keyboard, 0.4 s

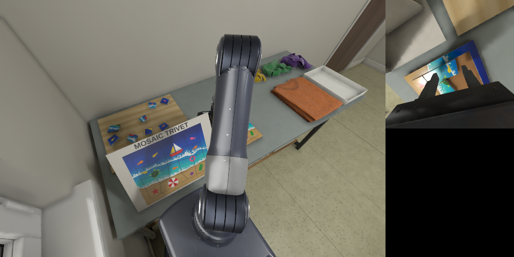R 116 736 533, -3 100 -1, -32 0 95, 58. Base. Head -29 53. Camera 1590, 0 80 60, 100 0 0

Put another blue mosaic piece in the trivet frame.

> a32 r9 w62 i1 q7 l1 z10
